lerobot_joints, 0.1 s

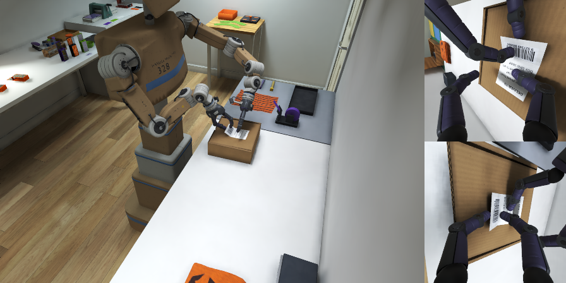R joints 21 -3 -62 103 54 -87 3, 386 7 111, 47 26 -84, 86 7 50, 16, tips 0 -17 146, 0 16 147. L joints 68 15 -80 63 -54 13 56, 448 -1 119, -3 -70 -72, -24 70 -67, 60, tips 0 39 146, 0 -38 147. Torso joints 553. Base. Camera 731 -1049 947, -29 71 -64, 93 38 0
{"right_j1.pos": 20.6, "right_j2.pos": -3.1, "right_j3.pos": -62.4, "right_j4.pos": 103.4, "right_j5.pos": 53.9, "right_j6.pos": -87.2, "right_j7.pos": 2.5, "right_grip.pos": 13, "right_thumb_x.pos": 0.0, "right_thumb_y.pos": -16.8, "right_thumb_z.pos": 145.6, "right_index_x.pos": 0.0, "right_index_y.pos": 15.9, "right_index_z.pos": 146.9, "left_j1.pos": 68.2, "left_j2.pos": 14.8, "left_j3.pos": -80.3, "left_j4.pos": 62.9, "left_j5.pos": -53.9, "left_j6.pos": 12.9, "left_j7.pos": 55.8, "left_grip.pos": 48, "left_thumb_x.pos": 0.0, "left_thumb_y.pos": 38.7, "left_thumb_z.pos": 145.5, "left_index_x.pos": 0.0, "left_index_y.pos": -37.8, "left_index_z.pos": 146.5, "t1.pos": 552.8, "forward.pos": 0.0, "left.pos": 0.0, "turn_left.pos": 0.0}

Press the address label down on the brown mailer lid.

{"right_j1.pos": 21.4, "right_j2.pos": -1.9, "right_j3.pos": -64.7, "right_j4.pos": 104.6, "right_j5.pos": 55.0, "right_j6.pos": -88.1, "right_j7.pos": 4.1, "right_grip.pos": 13, "right_thumb_x.pos": 0.0, "right_thumb_y.pos": -17.4, "right_thumb_z.pos": 145.2, "right_index_x.pos": 0.0, "right_index_y.pos": 16.0, "right_index_z.pos": 146.8, "left_j1.pos": 68.0, "left_j2.pos": 14.9, "left_j3.pos": -80.5, "left_j4.pos": 62.7, "left_j5.pos": -53.8, "left_j6.pos": 12.9, "left_j7.pos": 55.6, "left_grip.pos": 55, "left_thumb_x.pos": 0.0, "left_thumb_y.pos": 48.3, "left_thumb_z.pos": 146.0, "left_index_x.pos": 0.0, "left_index_y.pos": -37.6, "left_index_z.pos": 146.7, "t1.pos": 552.7, "forward.pos": 0.0, "left.pos": 0.0, "turn_left.pos": 0.0}
